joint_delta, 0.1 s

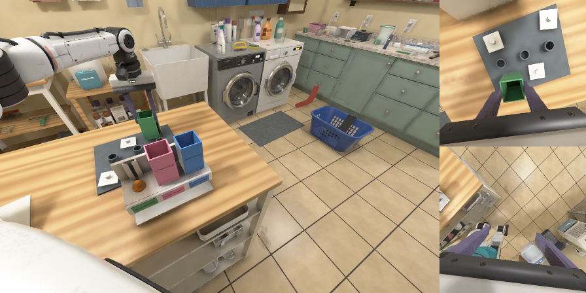R joints -15 137 43 104 -41 94 -139, 359 -255 323, 0 0 -100, 0 -100 0, 128. L joints 107 53 -115 53 105 -87 -140, 546 506 101, 0 1 -100, -67 74 1, 55. Torso joints 374. Head 23 43. Camera 147 32 468, 67 28 -68, 39 -92 0

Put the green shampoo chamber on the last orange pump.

R500499500501500500500500 L536497511497493454562489 E500500
